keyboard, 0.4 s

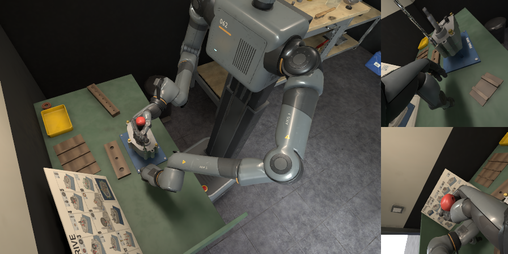R -93 672 411, 17 1 -99, -91 39 -16, 0, tips 16 58 116, 23 44 121, 6 43 121, -14 65 121. L -57 927 366, 0 100 0, 79 0 -62, 58, tips 16 -9 124, 27 -84 125, 6 -84 125, -13 -40 67. Base. Camera 1807, 8 82 57, 99 -10 0

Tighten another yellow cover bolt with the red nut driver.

R> a1 r1 s1 j2 thumb -3 -5 2 index 0 2 1 middle 0 1 1 ring 0 3 0
